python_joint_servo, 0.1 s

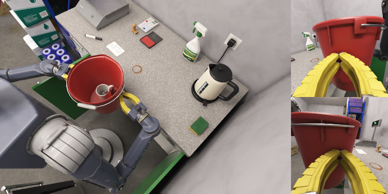R joints -11 16 19 128 -96 93 -86, 360 -184 1028, 27 96 11, 96 -27 -3, 0. L joints 2 49 -34 134 -63 29 -87, 349 67 1028, 21 -97 11, -98 -21 1, 0. Camera 99 -452 1773, 39 18 -90, 49 -87 4
right.servo_j([-0.199, 0.278, 0.336, 2.240, -1.668, 1.619, -1.499])
right.gripper.move(0.000)
left.servo_j([0.030, 0.849, -0.597, 2.335, -1.096, 0.500, -1.520])
left.gripper.move(0.000)

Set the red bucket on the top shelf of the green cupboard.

right.servo_j([-0.250, 0.217, 0.306, 2.229, -1.732, 1.558, -1.526])
left.servo_j([-0.150, 0.804, -0.540, 2.343, -1.097, 0.399, -1.601])
